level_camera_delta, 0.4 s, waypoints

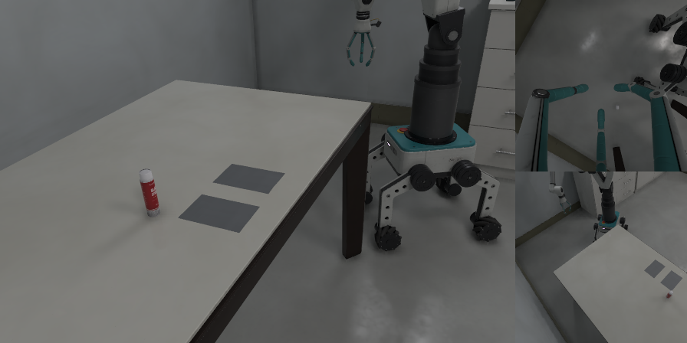R 450 634 2099, 0 100 0, -28 1 -96, 59, tips 0 -35 199, 31 18 199, -31 18 199. Base. Camera 1194, -3 50 87, 100 6 0

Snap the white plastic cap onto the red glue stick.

R504614501500500499501t500500500i500500500m500500500 B500500500
